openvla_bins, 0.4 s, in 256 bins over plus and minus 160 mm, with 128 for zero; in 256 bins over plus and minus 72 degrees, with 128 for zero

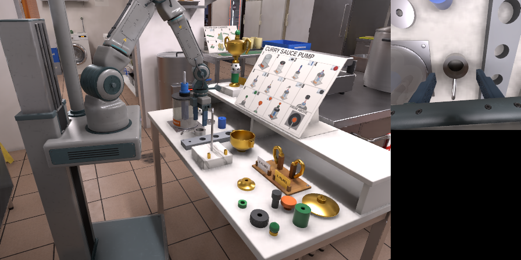R 21 -45 1205, 0 91 41, 48 36 -80, 70. Base. Camera 527, 0 -91 -41

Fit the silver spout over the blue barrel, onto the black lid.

128 138 132 128 128 128 163 128 128 128
